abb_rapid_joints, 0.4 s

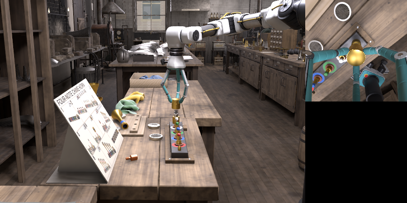R joints 30 84 -40 120 80 -83 -143, 422 -472 144, 0 1 -100, -100 7 0, 34, tips 0 -23 198, 19 12 199, -21 13 199. Torso joints 485. Base. Camera 1003 916 471, -31 -93 -22, -95 32 -1
MoveAbsJ [29.6,83.9,-40.1,119.7,80.3,-83.3,-142.5], vmax, fine, tool0;
g_MoveTo 34.4;
Set_thumb [0.0,-23.3,198.2];
Set_index [19.4,11.9,199.0];
Set_middle [-21.1,12.7,199.1];
Set_torso [484.9];
Set_base [0.0,0.0,0.0];

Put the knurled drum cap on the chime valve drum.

MoveAbsJ [27.2,83.1,-41.6,117.7,79.0,-79.4,-144.0], vmax, fine, tool0;
g_MoveTo 19.8;
Set_thumb [0.0,-4.9,193.2];
Set_index [-5.5,-3.2,189.0];
Set_middle [4.5,-2.3,189.3];
Set_base [0.0,-0.2,0.0];
